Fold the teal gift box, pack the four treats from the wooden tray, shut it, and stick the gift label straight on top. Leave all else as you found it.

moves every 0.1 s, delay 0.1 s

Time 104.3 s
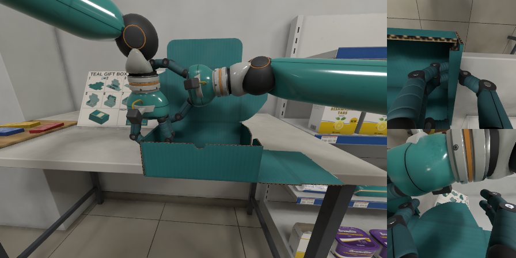C518 R474504342405516529485401505112t500433644i512562647m488563646e588501278 L474537331501599516400500509003t500511643i512491644m488491645e408453297 E505518

Rt500502501 Lt500472482m500524487
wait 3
Lt500477487i500515494m500520490
Lt500483491i500510496m500516493
L500502500t500488494i500506498m500512495
Lt500490496i500504500m500509497
Lt500492497i500502500m500508498
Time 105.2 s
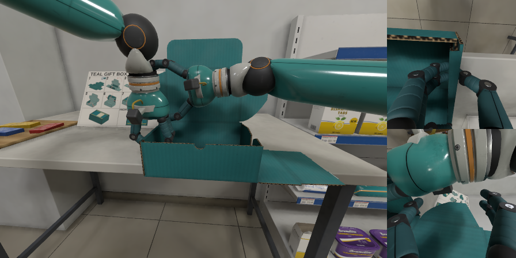C518 R474505342405516529485401505110t500436645i512562647m488563646e588501278 L474537331501599516400500509004t500511644i512490645m488490645e408453297 E505518

Lt500493497i500501500m500507498
Lt500494498i500501500m500506498
hold
R499504500 Lt500495498i500501500m500505498
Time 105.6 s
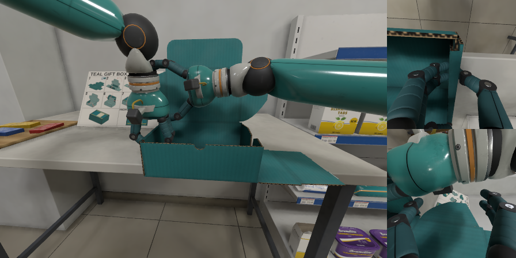C518 R474505342405516529485401505110t500436645i512562647m488563646e588501278 L474537331501599516400500509005t500512644i512489646m488490646e408453297 E505518

R497510500
R497512500 Lt500495498i500500499
R499511500 Lm500504499
R500512500
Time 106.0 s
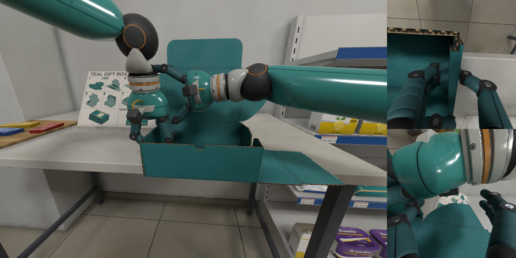C518 R473508342405516529485401505105t500440646i512562647m488563646e587504277 L474537331501599516400500509005t500512644i512489645m488490645e408453297 E505518

R500514501t500495499e499507497 Li500500501
R500515501t500491498e498507497
R501516501t500486498e498509496 Lt500496498i500503499
R501515501t500481497 Lm500504499
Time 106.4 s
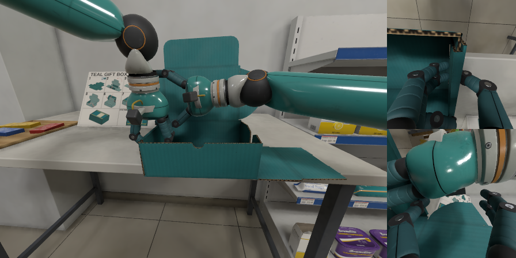C518 R473510342405515528486401505095t500450647i512562647m488563646e586505277 L474537331501599516400500509006t500512644i512488646m488490646e408453297 E505518

Rt500477496
Rt500473495 L501502501i500501500m500503499
Rt500470493
Rt500467492 L500501501
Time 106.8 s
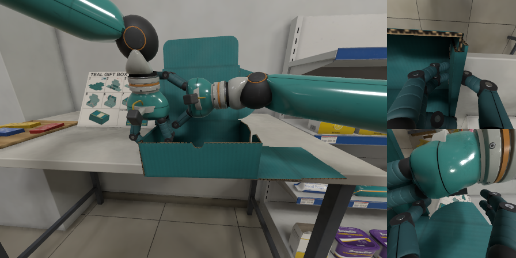C518 R473511342405515529486401505095t500451648i512562647m488563646e586506277 L474537331501599516400500508006t500513644i512489646m488490646e408453297 E505518

Rt500465491
Rt500463489
Rt500461488
Rt500461487
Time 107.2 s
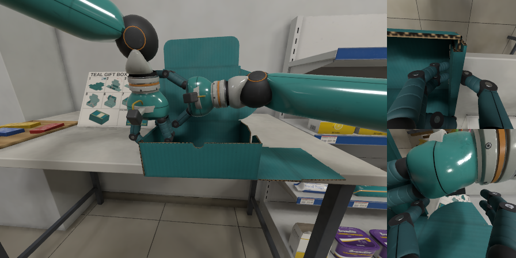C518 R473510342405514529486401504099t500447647i512562647m488563646e586505277 L474537331501599516400500509006t500513644i512489646m488490646e408453297 E505518

Rt500461487
Rt500461486
hold
R500517501t500462485
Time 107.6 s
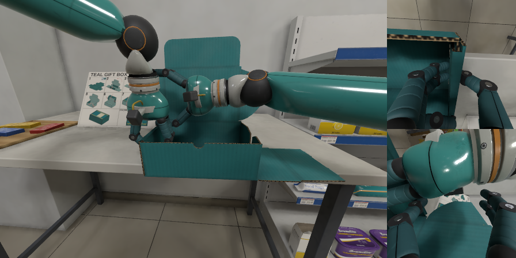C518 R473509342405514529486401504102t500444647i512562647m488563646e586505277 L474537331501599516400500509006t500512644i512489646m488490646e408453297 E505518

Rt500486495i500495499m500494500 Lt500497499m500502499
Rt500500498i500489499m500487500 Lt500499500i500501500m500501500
R500516501t500500499i500489499 Lt500501500i500499500m500499500
Rt500498500i500488500m500488500 Lt500503500i500497500m500497500
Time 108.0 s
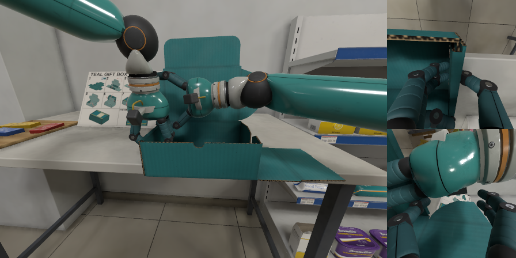C518 R473512342405516528485401505082t500454645i512553646m488553646e586506277 L474537331501599516400500509007t500513644i512489646m488489646e408453297 E505518

Rt500497500i500487500m500487500 Lt500504500i500496500m500496500
Rt500499500i500487500m500488500 Lt500506500i500493500m500492500
Rt500501500i500487500m500488500 Lt500511501i500488500m500488500
Rt500504500i500488500m500488500 Lm500489500
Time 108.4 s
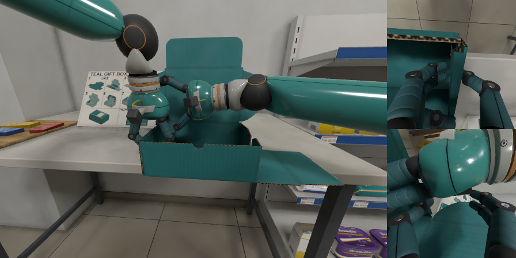C518 R473512342405516528485401505064t500458645i512539646m488539646e586506276 L474537331501599516400500509021t500520644i512482646m488482646e408453297 E505518

Rt500506500i500488500m500488500 L500501500
Rt500511500i500494500m500490500 Lt500503501
Rt500512500i500495500m500495500
Rt500501500i500499500m500499500
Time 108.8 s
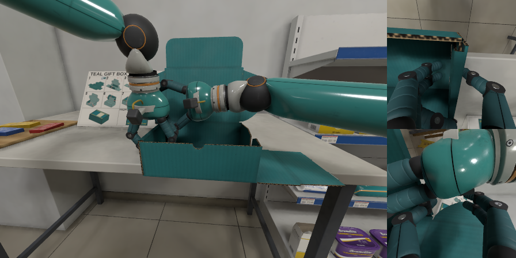C518 R473513342405516528485401505043t500468645i512529646m488528647e586507276 L474537331501599516400500509034t500527645i512475646m488475646e408453297 E505518

Rt500509498i500489498m500490498
Rt500503500i500498500m500498500
Rt500513497i500493498m500492498
Rt500500501i500503501m500503501
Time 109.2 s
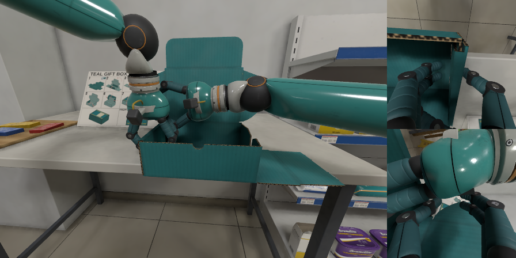C518 R473513342405516528485401505031t500474644i512524646m488523646e586507276 L474537331501599516400500509035t500527646i512475646m488474646e408453297 E505518

hold
R500500500 L500500500
R500498500 L500498500
R499495500500500498500 L500492499
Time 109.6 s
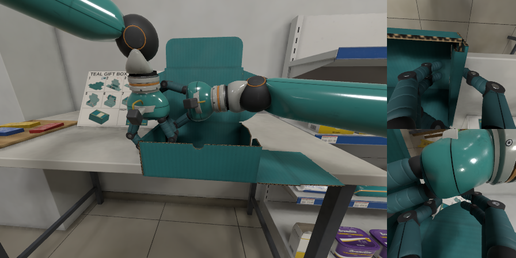C518 R473513342405516528485401505035t500473645i512526646m488525647e586506276 L474537331501599516400500509035t500527646i512475646m488474646e408453297 E505518

R499490500499500496500 L500485497
R499482500498500494500 L500477496
R506482497497500493500 L500471496499500500500
R529488490498500493500 L500468498496500500500
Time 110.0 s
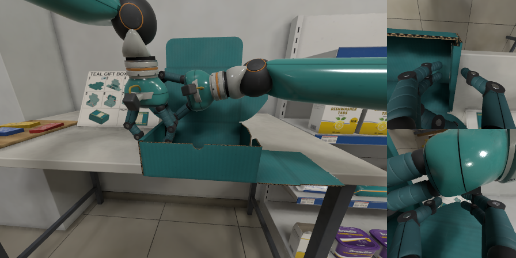C518 R474506341407524528477403507035t500473645i512526646m488526647e590494280 L474527329501599515400500509035t500527646i512475646m488474646e406448295 E505518

R552496484498500494500e544481480 L501471501494500501500
R562500481498498493500e548486472 L506475503494500501500
R563502479498496491500e543489470 L512481503494500501500
R562505480497493487500e536487472 L521491503495500501500
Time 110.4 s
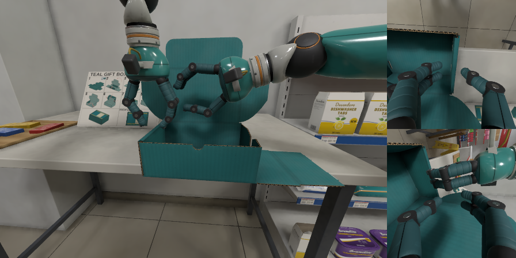C518 R499506334410535526466407509035t500473645i512526646m488526647e609486270 L477516330500600507400500509035t500527646i512475646m488474646e409444295 E505518

R562504480497490484500e529481475 L529497505496500500500
R562504480496488483500e524478478 L534501505496500500500
R562505480496489484500e521478479 L531506504497500500500
R562507479497492485500e521479475 L522520502498500500500
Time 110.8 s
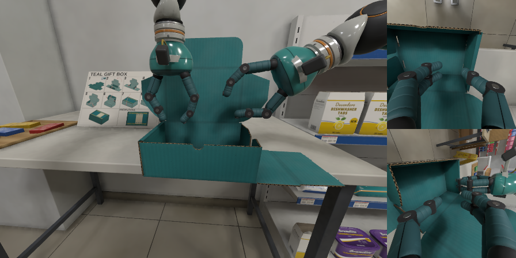C518 R526509325419557511443418507035t500473645i512526646m488526647e621477259 L490516331500600501400500509035t500527646i512475646m488474646e422446300 E505518

R561506478498495486500e521479471 L512533501
R560507478498497487500e520479468 L505545501e508521505
R555507479499498489500e516481469 L501549500500500500500e507523505
R540506485499499492500 L500540500
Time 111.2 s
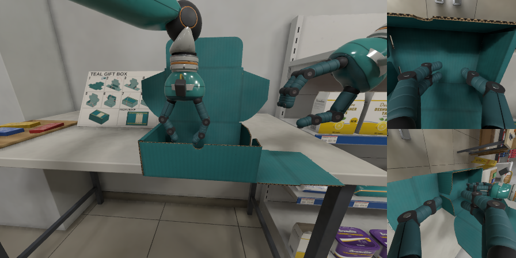C518 R553512315431572507429430506035t500473645i512526646m488526647e629468245 L493534332500600499400500509035t500527646i512475646m488474646e428455302 E505518

R523504491 L500529499
R510502497500500498500 L499519500
R503502499 L499513500
R501502500 Lt500501500i500499501m500499501
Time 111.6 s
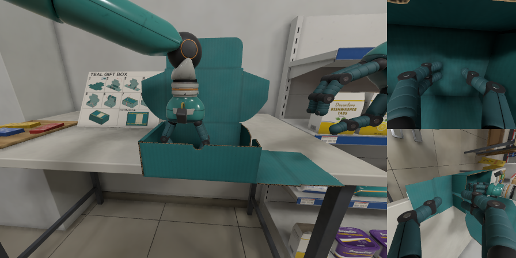C518 R559513313434575507426433506035t500473645i512526646m488526647e631467242 L494541332500600500400500509035t500527645i512475646m488475646e429460303 E505518

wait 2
L498512500
Lt500497500i500501501m500501501
Lt500493499i500504500m500504500
R500499503 Lt500490498i500506499m500507499
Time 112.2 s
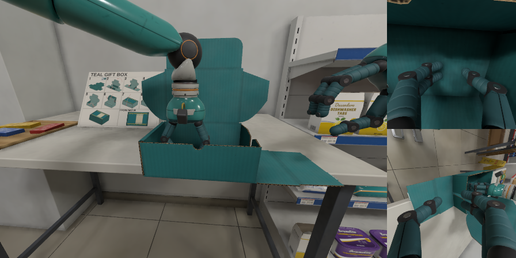C518 R559514313434575506426433506035t500473645i512526646m488526647e631467242 L494541332500600500400500509035t500528645i512476646m488476646e429460303 E505518

Lm500506499
hold
Lt500496500i500502500m500502500
Lt500500501i500500501m500500501
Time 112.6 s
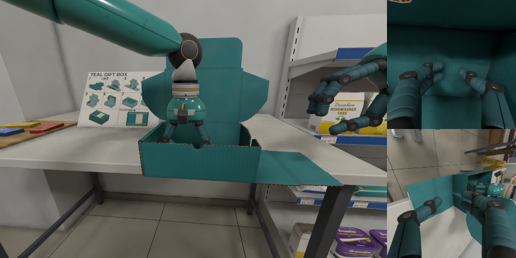C518 R559513313434575506426433506035t500473645i512526646m488526647e631467242 L494541332501600500400501509025t500521643i512479645m488478645e428460303 E505518

Lt500502501i500498501m500498501
R512516499499499500500 Lt500504501
R530537496 Li500497501m500498501
R534546495500499500500 Lt500505502
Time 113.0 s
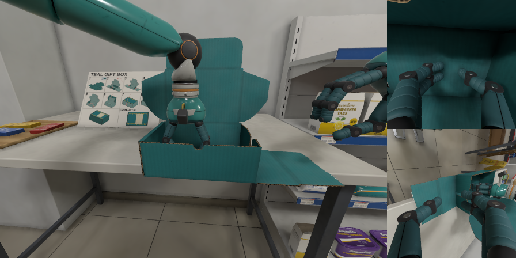C518 R565521312434575505426433506035t500473645i512526646m488526647e632469240 L494541332501600500400501509025t500521643i512478645m488478645e428460303 E505518

R528544496 Li500497502m500497502
R516537499e500511499
R505532501
R496526503 Lt500505502
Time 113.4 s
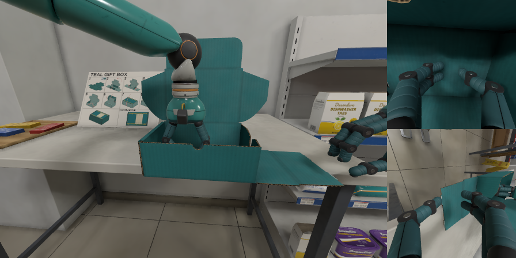C518 R573538311433574505426433505035t500473645i512526646m488526647e632475238 L494541332501600500400501509025t500521643i512478645m488478645e428460303 E505518

R490521503
R483513503
R476505503
R481500503
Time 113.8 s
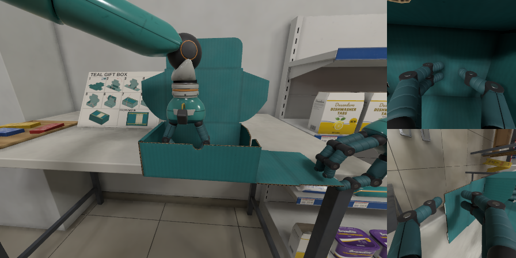C518 R566544312433574505426433505035t500473645i512526646m488526647e630479241 L494541332501600500400501509025t500521643i512478645m488478645e428460303 E505518

R492500502
hold
hold
hold
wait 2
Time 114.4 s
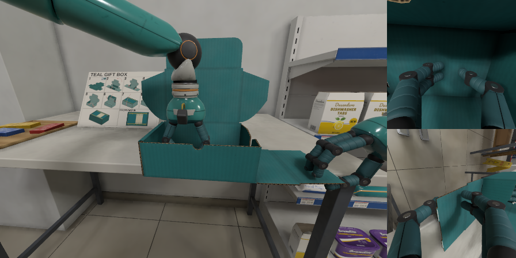C518 R564544312434575505426433505036t500473645i512526646m488526647e630480242 L494541332501600500400501509025t500521643i512478645m488478645e428460303 E505518

R500501501
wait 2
R497481501
R493462502e502479501
R489456505500500501500
R485458507
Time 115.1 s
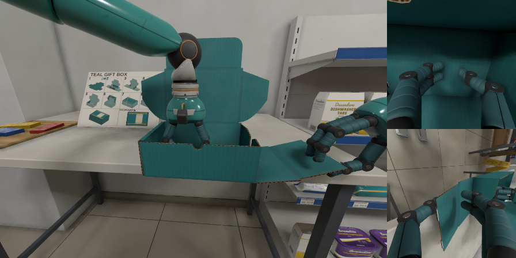C518 R562531312433574505426433505036t500472645i512526646m488526647e631473242 L494541332501600500400501509025t500521643i512478645m488478645e428460303 E505518

R481459510500500502500
R479461512500500503500t500501500
R474465514500500504500t500502500
R471469516500500505500
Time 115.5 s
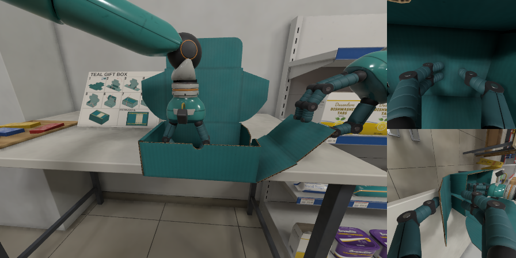C518 R552513317431572505428430505037t500472646i512526646m488526647e628470248 L494541332501600500400501509025t500521643i512478645m488478645e428460303 E505518

R467474517500500507500e488501522
R463479516501500509500e487504522
R460485514502500511500e487510519
R459491511502500512500t500502499e488514517
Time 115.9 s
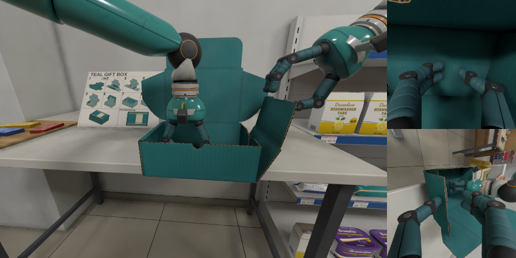C518 R536503323422562506438422504036t500473646i512526646m488526647e623472257 L494541332501600500400501509025t500521643i512478645m488478645e428460303 E505518

R465497507507499511500
R471504502510499509500
R477507501508500508500
R483512501503500506500
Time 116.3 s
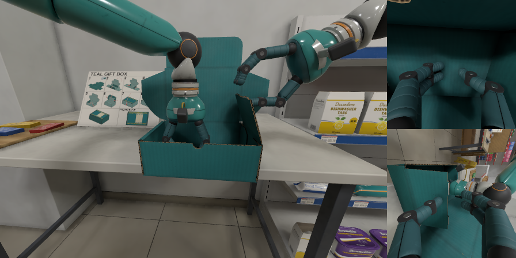C518 R522503325414550511450414495035t500474645i512526646m488526647e620479260 L494541332501600500400501509025t500521643i512478645m488478645e428459303 E505518

R497514501
R511514500t500499500
R518514500t500498501
R518514500500500499500t500497501
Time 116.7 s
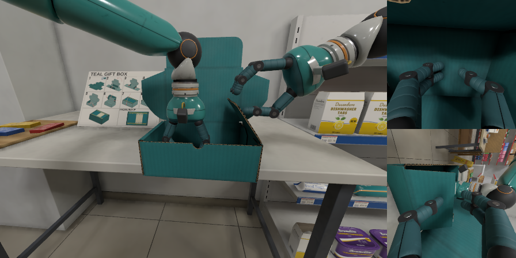C518 R525508324413548511452413494033t500476644i512526646m488526647e621483257 L494541332501600500400501509025t500521643i512478645m488478645e428459303 E505518

R515513500499501492500t500496501
R512512501498502485500t500498501i500498500e502478502
R507514501498502481500i500494500
R503518501498502481500t500502500i500495499m500496499
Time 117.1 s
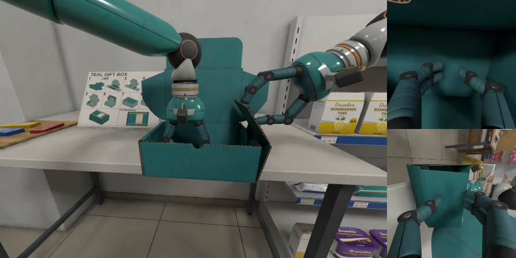C518 R531513324423562512437422496038t500475645i512534648m488527647e622477258 L494542332501600500400501509025t500521643i512478645m488478645e428460303 E505518

R498521502498502483500t500506498i500490497m500493498
R493521502498501486500t500508498i500485496m500491498
R491516502499501487500t500496501i500497500m500502501
R492516501499502486500m500506502
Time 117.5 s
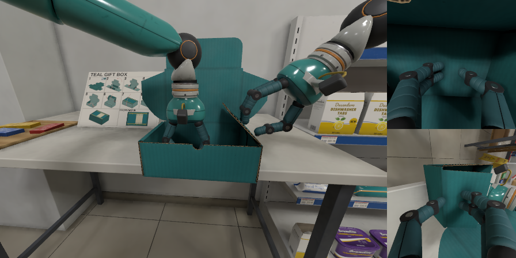C518 R529521324439578513421438499023t500481643i512523645m488521645e618474263 L494541332501600500400501509025t500521643i512478645m488478645e428460303 E505518

R493515501498502484500m500507502
R493512502498501482500t500495501i500502501m500506501
R494509502499502481500t500499500m500502500
R495508502499502481500i500502501m500499500e476485522
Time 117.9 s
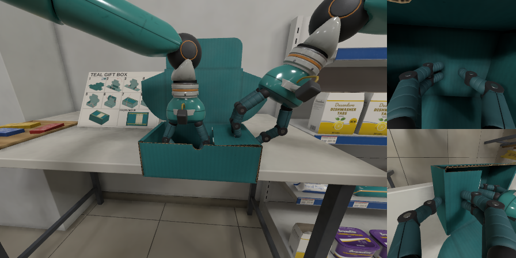C518 R527526324461591513408461502037t500472646i512526647m488528647e610470272 L494541332501600500400501509025t500521643i512478645m488478645e428460303 E505518

R496508502498502481500
R496507502498502481500
R496508502498502481500
R497508502498502481500i500499500
